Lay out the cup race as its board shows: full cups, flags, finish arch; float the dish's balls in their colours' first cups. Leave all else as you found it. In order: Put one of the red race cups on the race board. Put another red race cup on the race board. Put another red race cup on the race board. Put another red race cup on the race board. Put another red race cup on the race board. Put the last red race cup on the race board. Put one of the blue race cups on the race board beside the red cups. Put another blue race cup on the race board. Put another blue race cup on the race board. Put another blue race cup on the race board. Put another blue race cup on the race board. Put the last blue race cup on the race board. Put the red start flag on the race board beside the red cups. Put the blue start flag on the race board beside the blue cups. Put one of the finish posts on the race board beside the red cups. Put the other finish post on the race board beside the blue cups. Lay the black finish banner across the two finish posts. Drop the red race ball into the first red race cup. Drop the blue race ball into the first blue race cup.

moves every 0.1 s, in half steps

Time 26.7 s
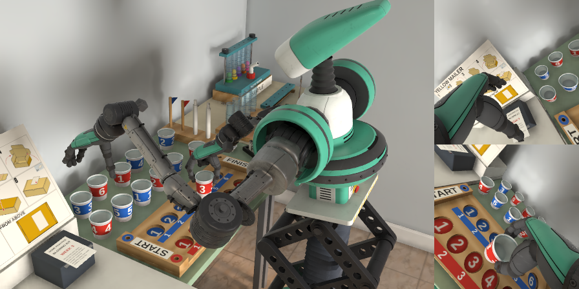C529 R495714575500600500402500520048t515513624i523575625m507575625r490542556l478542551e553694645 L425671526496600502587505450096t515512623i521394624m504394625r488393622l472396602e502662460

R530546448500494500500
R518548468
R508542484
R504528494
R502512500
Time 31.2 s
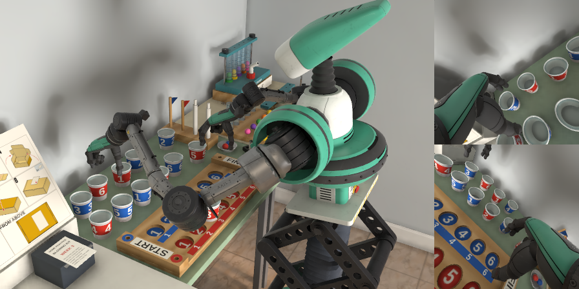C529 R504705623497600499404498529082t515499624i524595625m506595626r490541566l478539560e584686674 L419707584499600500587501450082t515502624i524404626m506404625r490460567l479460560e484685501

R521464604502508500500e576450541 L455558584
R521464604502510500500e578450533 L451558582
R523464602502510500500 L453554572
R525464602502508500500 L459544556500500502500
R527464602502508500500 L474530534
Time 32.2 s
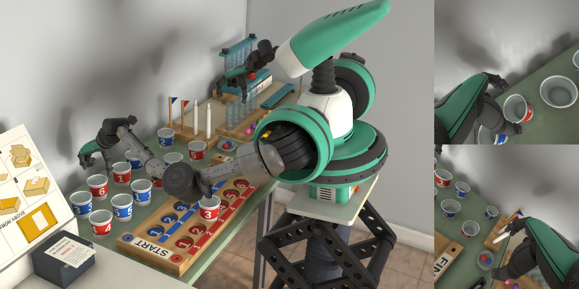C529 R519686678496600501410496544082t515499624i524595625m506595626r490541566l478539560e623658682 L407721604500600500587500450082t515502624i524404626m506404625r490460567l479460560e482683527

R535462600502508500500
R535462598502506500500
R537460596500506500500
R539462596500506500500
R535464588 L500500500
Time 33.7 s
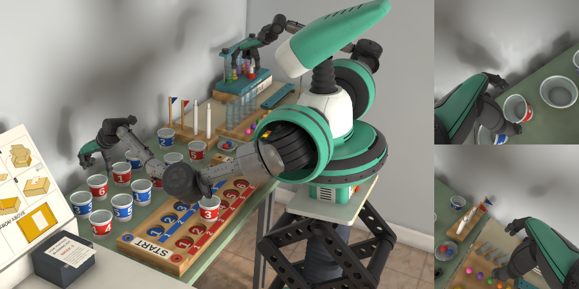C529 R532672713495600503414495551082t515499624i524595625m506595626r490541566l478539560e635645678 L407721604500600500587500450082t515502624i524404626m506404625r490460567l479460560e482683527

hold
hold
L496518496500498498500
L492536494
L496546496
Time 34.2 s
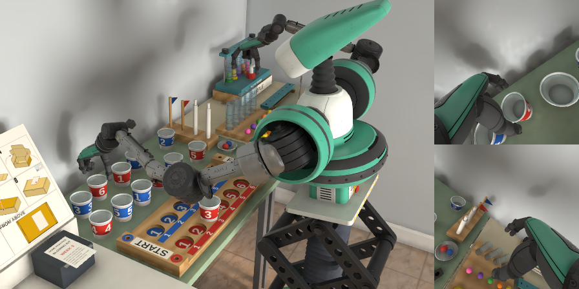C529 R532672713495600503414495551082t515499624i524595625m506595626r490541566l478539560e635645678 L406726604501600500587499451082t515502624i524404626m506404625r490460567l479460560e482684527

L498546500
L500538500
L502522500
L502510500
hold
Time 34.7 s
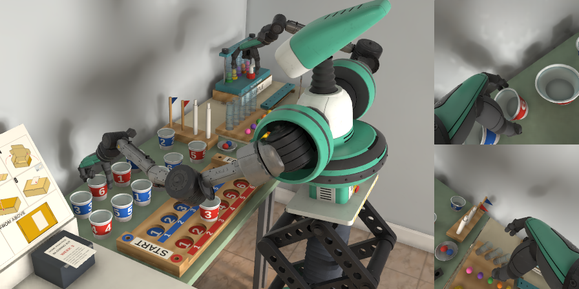C529 R532672713495600503414495551082t515499624i524595625m506595626r490541566l478539560e635645678 L406733604501600500587500451082t515502624i524404626m506404625r490460567l479460560e484686528

hold
hold
Lt500494500i500505500m500506500
Lt500489500i500510500m500511500
Lt500488500i500511500m500512500
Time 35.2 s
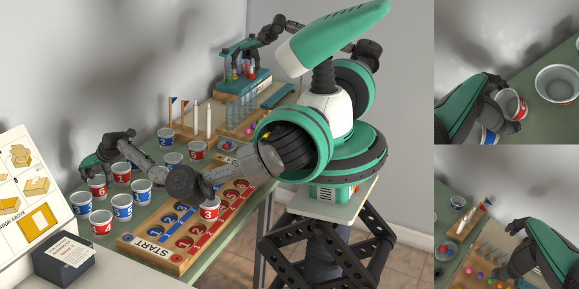C529 R532672713495600503414495551082t515499624i524595625m506595626r490541566l478539560e635645678 L406733604501600500587500451067t515494624i524412626m506412625r490460567l479460560e484686528

Lt500488500i500511500m500512500
Lt500491500i500510500m500505500
Lt500497500i500501500m500502500r500500499l500500499
Lt500491500i500502500m500504499r500500497l500500498
Lt500488499i499503499m500506498l500500497
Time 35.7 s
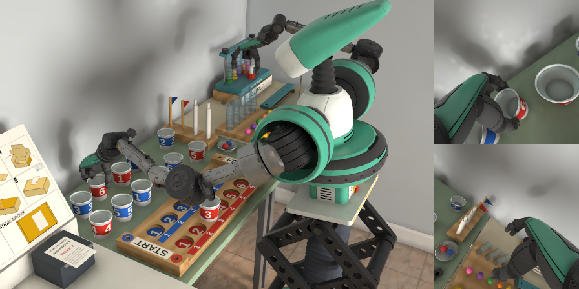C529 R532672713495600503414495551082t515499624i524595625m506595626r490541566l478539560e635645678 L406733604501600500587500451057t515490625i524418626m506417625r490460565l479460559e484686528

L500492498m500506499r500500497
L500478500r500500497l501500497
L504458500t500489499i500505500m500507499r500500497
L512440502500502502500r500500497l501499498
L526430504m500507499r500500497l500500498
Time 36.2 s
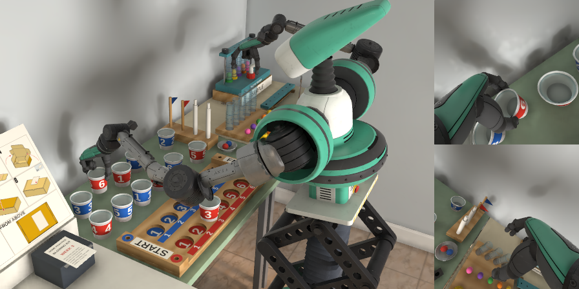C529 R532672713496600503414495551082t515499624i524595625m506595626r490541566l478539560e635645678 L408724604500600500587500450053t515487624i524419625m506418625r490460560l479460555e483685527

L540432506500504500500e492492478
L558444509500504498500t501489499i500505500m500507499r500499497l500500498e496498474
L576456511500504498500
L590468513500506500500
L594480513500506500500m500507499r499499499l500499499
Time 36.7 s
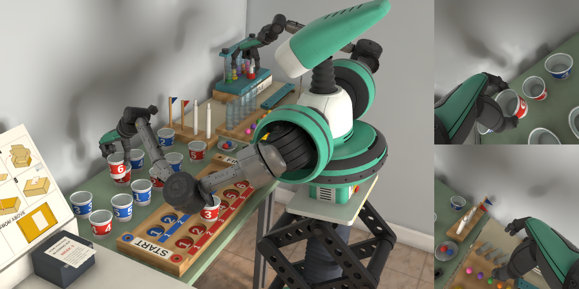C529 R532672713496600503414495551082t515499624i524595625m506595626r490541566l478539560e635645678 L426712606499600500585501447051t515486624i524420626m506420625r490459557l479460552e483686520

L598490513498506498500
L598496513498506498500
L598500515500506498500t500489499i499505499r500498499l500499499
L598500515500506498500
L600500515500508498500e510516496
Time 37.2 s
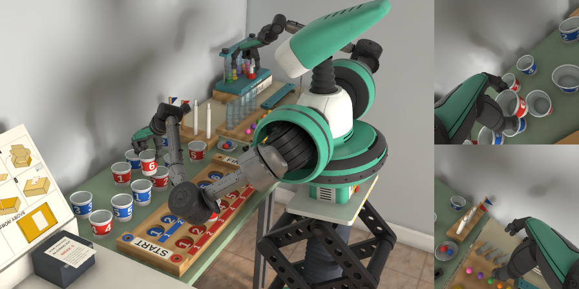C529 R532672713496600503414495551082t515499624i524595625m506595626r490541566l478539560e635645678 L452711610500600500582500442049t515485624i523422625m506421625r490457556l478458551e487692517

L598500513500508500500
L598502513498506500500
L598500515498506498500
L598498515500506498500
L598500513500508500500
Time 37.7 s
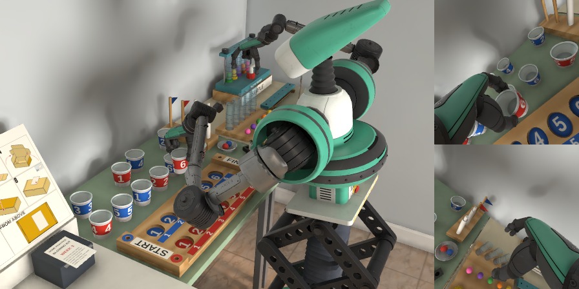C529 R532672713496600503414495551082t515499624i524595625m506595626r490541566l478539560e635645678 L478711613500600500578500438048t515485624i523422625m506421625r490457556l478458551e490697519

L598500513500508500500
L598500513500506498500t501489499m500507499
L598500513500506498500e516512534
L596500513498506500500e516510538
L596504513498506500500e520512540
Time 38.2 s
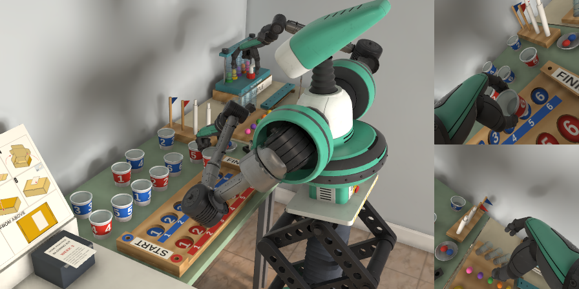C529 R532672713496600503414495551082t515499624i524595625m506595626r490541566l478539560e635645678 L503712616499600500574501433047t515484624i523422625m506422626r490457556l478458551e495701526

L598510513500506500500i500505500e526516540
L594518513e530518536
L586526513500504498500e530518530
L572538511500504498500
L554548507500504500500
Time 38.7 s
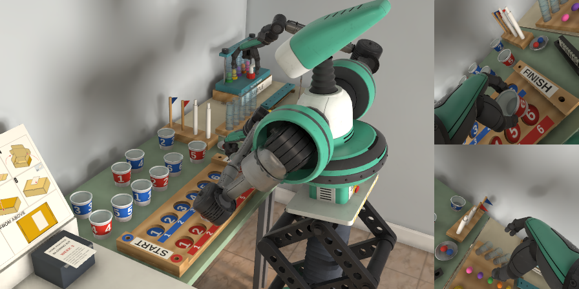C529 R532672713496600503414495551082t515499624i524595625m506595626r490541566l478539560e635645678 L525719620500600500572500430047t515484624i523422625m506422626r490457556l478458551e502705535

L534546502500504500500
L516540500
L504528500
L500512500
hold
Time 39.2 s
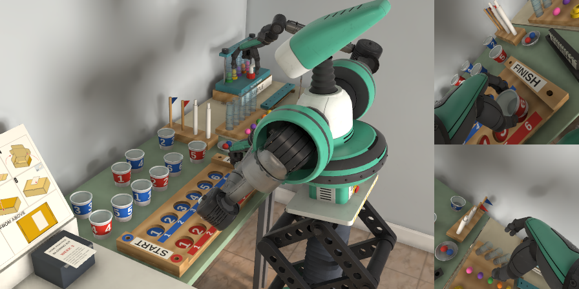C529 R532672713495600503414495551082t515499624i524595625m506595626r490541566l478539560e635645678 L528727620500600500571500429047t515484624i523422625m506422626r490457556l478458551e505708533

hold
L496498494498500502500
L492496488496500504500
L494496490
hold
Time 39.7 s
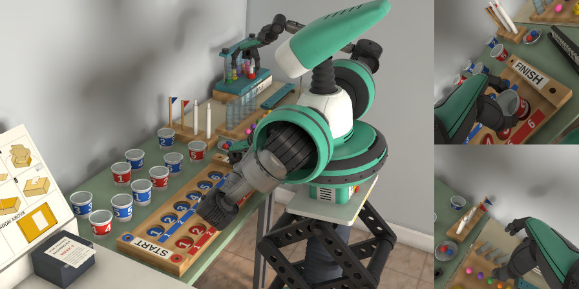C529 R532672713495600503414495551082t515499624i524595625m506595626r490541566l478539560e635645678 L527726618498600498571500429047t515484624i523422625m506422626r490457556l478458551e504708532

L500498500498500500500
L500498500
hold
hold
hold
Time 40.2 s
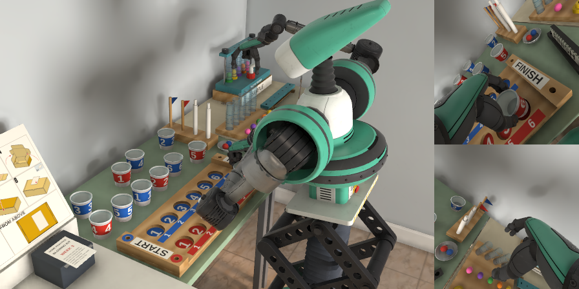C529 R532672713495600503414495551082t515499624i524595625m506595626r490541566l478539560e635645678 L527726618498600497571500429047t515484624i523422625m506422626r490457556l478458551e504708533

L500500500
L500508500498500502500
L500514498
L500518498500500500500
L500518500
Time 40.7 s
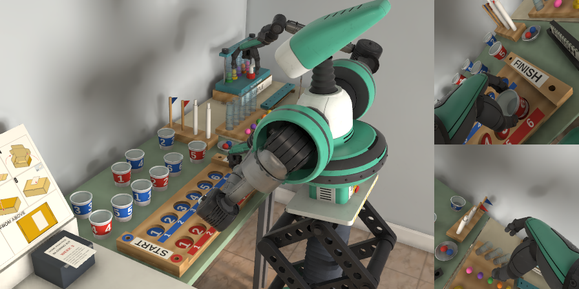C529 R532672713495600503414495551082t515499624i524595625m506595626r490541566l478539560e635645678 L527730618498600497571499429047t515484624i523422625m506422625r490457556l478458551e504708532

L500510500
hold
hold
L500504500m500506499
Lt500496500i500499500m500501500r500501502l500501501
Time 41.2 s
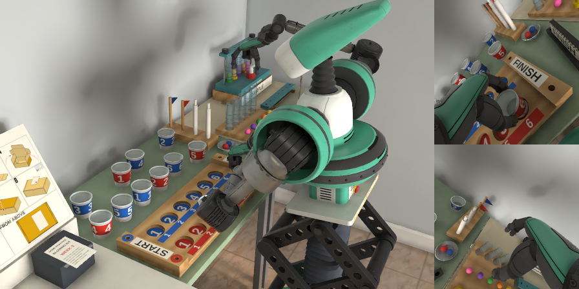C529 R532672713495600503414495551082t515499624i524595625m506595626r490541566l478539560e635645678 L527730618498600497571500429046t515484624i523423625m506422625r490457556l478458551e505708531

Lt500508501i500489501m500490501r500501504l501501503
Lt500516500i500483500m500483500r500503507l501502507
Lt500518499i500485499m500484499r500502508l501501504
Lt500511499i500492499m500491499r500501505
Lr500500502l500500502
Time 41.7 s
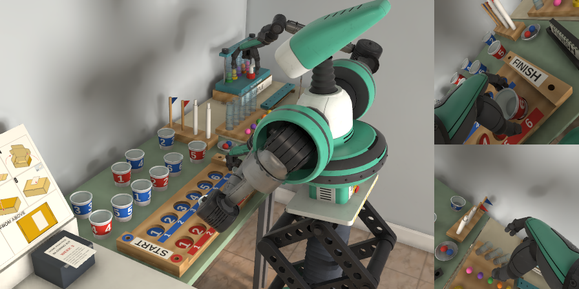C529 R532672713495600503414495551082t515499624i524595625m506595626r490541566l478539560e635645678 L527731618498600497571499429082t515502624i524405625m506405625r490460565l479460557e505708531

Lr500500501
L500494500r500500501
L500478500l500500501
L500460500e492488518
L492460504l500501501
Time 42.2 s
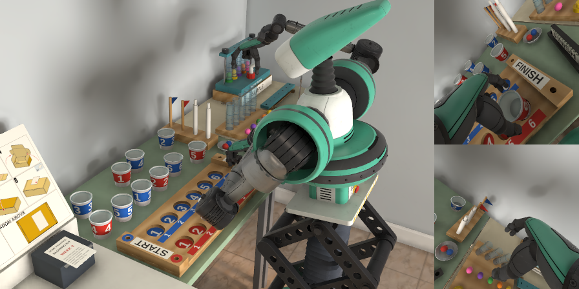C529 R532672713495600503414495551082t515499624i524595625m506595626r490541566l478539560e635645678 L527725618498600497571500429083t515502624i524405625m506405625r490460566l478460559e504707533

L478468510
L452478524500498500500
L426486535500496500500l501500500
L410490541502496498500
L404494543502496498500
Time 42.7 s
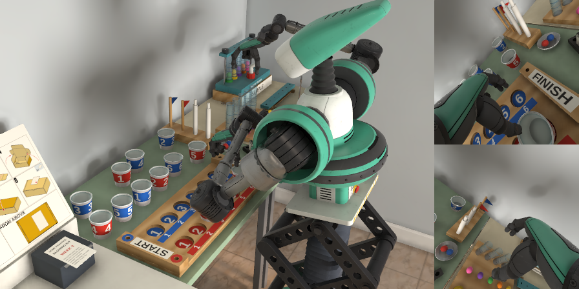C529 R532672713495600503414495551082t515499624i524595625m506595626r490541566l478539560e635645678 L510721626499600497573499431083t515502624i524405625m506405625r490460566l479461559e500703536

L402496545502496500500e476474510
L402498545502494500500e476472516
L402498545502494500500
L402500545502494500500
L402498545504494502500
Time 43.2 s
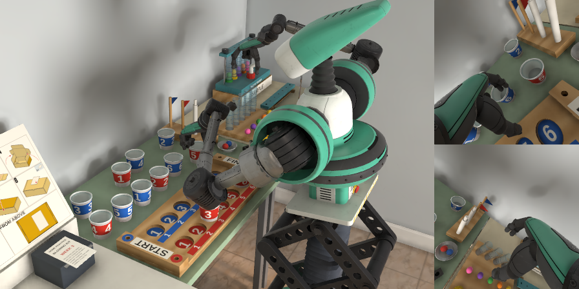C529 R532672713495600503414495551082t515499624i524595625m506595626r490541566l478539560e635645678 L484721638500600497576499435083t515502624i524405625m506405625r490460566l479461559e495697541

L402498545504496500500
L402498545502496500500
L402500545502494500500
L402500545e494454546
L404498543504496502500e498448550
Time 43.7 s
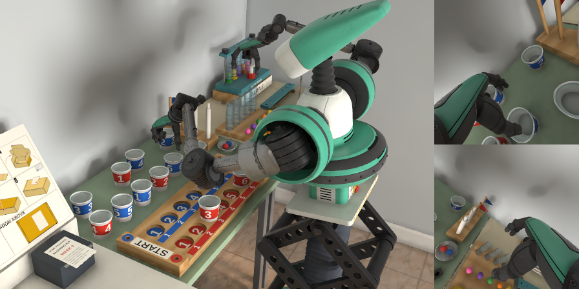C529 R532672713496600503414495551082t515499624i524595625m506595626r490541566l478539560e635645678 L458721651501600499578499438083t515502624i524405625m506405625r490460566l479461559e493687551

L420498537e500448546
L440500527502498502500e498450538
L466500514e498468520
Le498488506
hold
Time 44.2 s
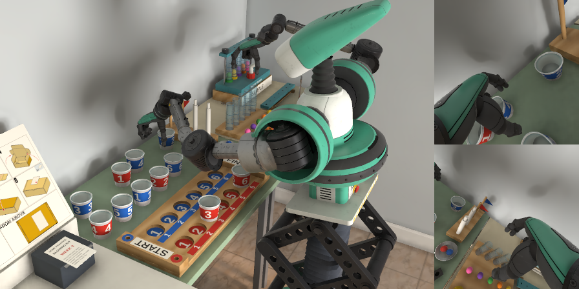C529 R532672713495600503414495551082t515499624i524595625m506595626r490541566l478539560e635645678 L448721656500600500579499439083t515502624i524405625m506405625r490460566l479461559e493677559

L500500498
B499499500
B496496500
B490490500
B483483501
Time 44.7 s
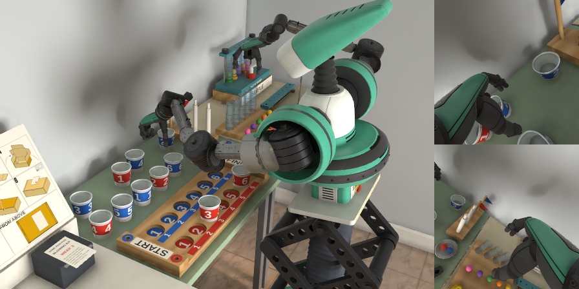C529 R535672713496600503414495551082t515499624i524595625m506595626r490541566l478539560e637645679 L451721656500600500579500439083t515502624i524405625m506405625r490460566l479461559e495677560

B476476501
B471471501
B469468501
B468467501
B469468501
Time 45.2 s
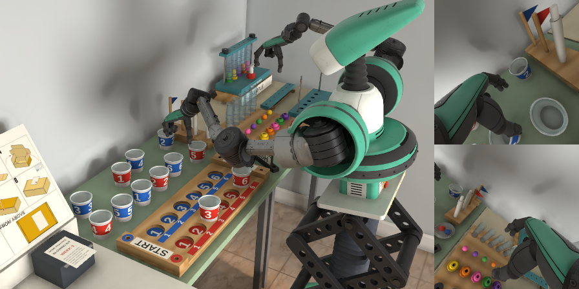C529 R557672720495600503414495550082t515499624i524595625m506595626r490541566l478539560e657645684 L473721662500600500579500439083t515502624i524405625m506405625r490460566l479461559e516677565

B471471501
B475475501
B481480501
B488487501
hold
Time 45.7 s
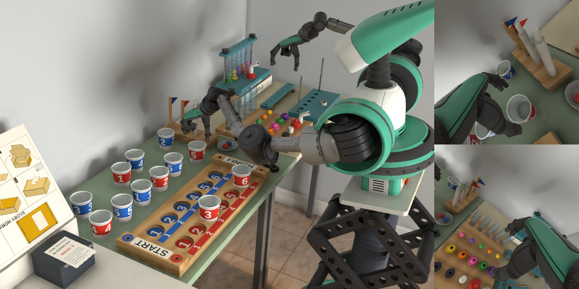C529 R571672724495600503414494550082t515499624i524595625m506595626r490541566l478539560e673645689 L487720666500600500579500439083t515502624i524405625m506405625r490460566l479461559e532677569

R492500498500500498500
L494502498
hold
hold
hold
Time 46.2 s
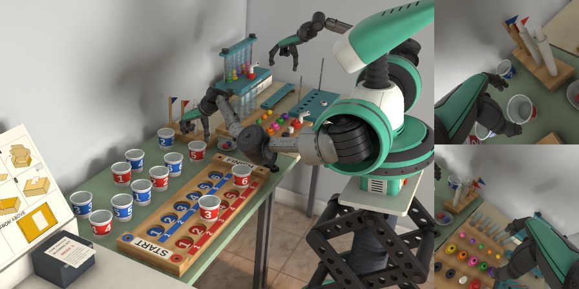C529 R570672723496600503414495550082t515499624i524595625m506595626r490541566l478539560e673645689 L486721666500600500579500439083t515502624i524405625m506405625r490460566l479461559e532677569

R502500500
hold
hold
hold
hold
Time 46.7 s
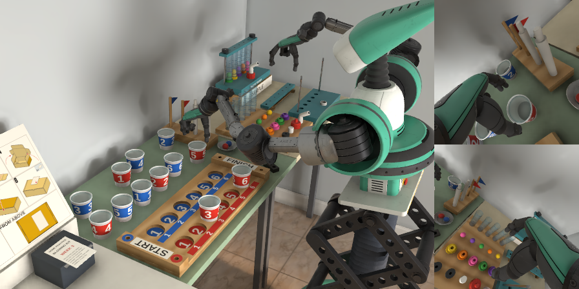C529 R570672723496600503413495550082t515499624i524595625m506595626r490541566l478539560e673645689 L486721666500600500579500439083t515502624i524405625m506405625r490460566l479461559e532677569

L506518502e500502498
L510540502e500504496
L508550500500502500500e500504496
L502548500e500502498
L500536500e500500502
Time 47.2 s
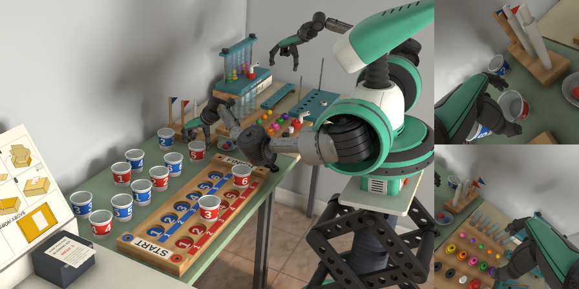C529 R570672723496600503414495550082t515499624i524595625m506595626r490541566l478539560e673645689 L488731666500600499579500439083t515502624i524405625m506405625r490460566l479461559e532677569

L500522500e500498502
L500508500
hold
hold
hold
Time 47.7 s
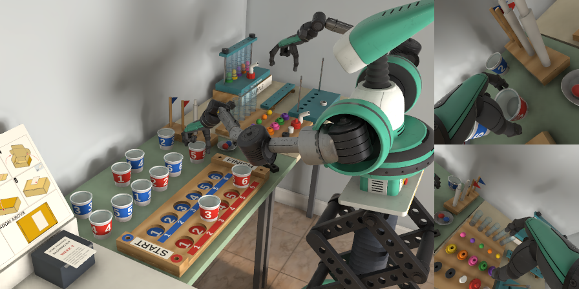C529 R570672723496600503414495550082t515499624i524595625m506595626r490541566l478539560e673645689 L488733666500600500579500439083t515502624i524405625m506405625r490460566l479461559e532677569

Lt500497500i500503500m500503500
Lt500491500i500509500m500509500
Lt500488500i500513500m500512500
Lt500488500i500512500m500512500
Lt500488500i500511500m500511500
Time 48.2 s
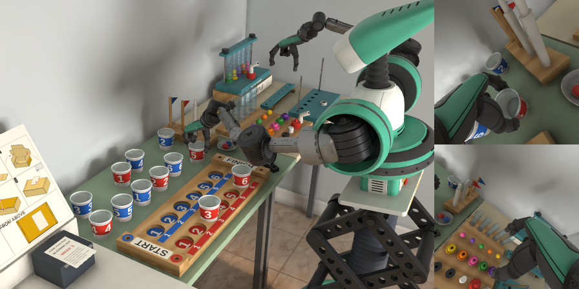C529 R570672723496600503414495550082t515499624i524595625m506595626r490541566l478539560e673645689 L488733666500600500579500439059t515491624i524418625m506416625r490460566l479461559e532677569

Lt500497500i500502500m500502500
Lt500491500i500503500m500503499r500499498l500500498
Lt500488500i500504500m500504499r500500497
L500496500t500488499m500505499r500500497l501500497
L500484500r500500497
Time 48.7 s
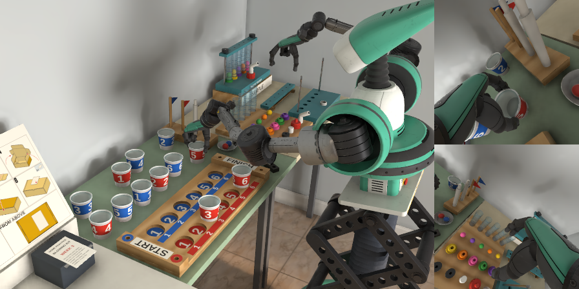C529 R570672723496600503413495550082t515499624i524595625m506595626r490541566l478539560e673645689 L488733666500600500579500439056t515489625i524419626m506417625r490460563l479461557e532677569

L500468498i499505499m500506499r500500497l501499498
L502446494502498500500t500490499i499506499m500507499r500500497l500500498
L506428488
L512420476500496500500t500489499i500506500r500500497l500500498
L518420462
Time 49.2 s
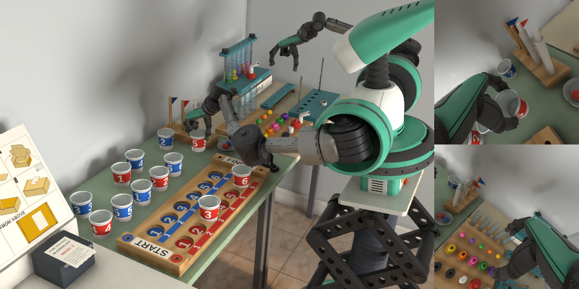C529 R570672723496600503413495550082t515499624i524595625m506595626r490541566l478539560e673645689 L490717662500600501580501440053t515487624i524420625m506419625r490460559l479460554e528675565

L525430446500496500500m500506499r500499498l500499498e467492444
L531444432500496498500e467496434
L537462420498494498500
L541478412498494498500t501489499i499505499m500506499r499499499l500499499
L543488410
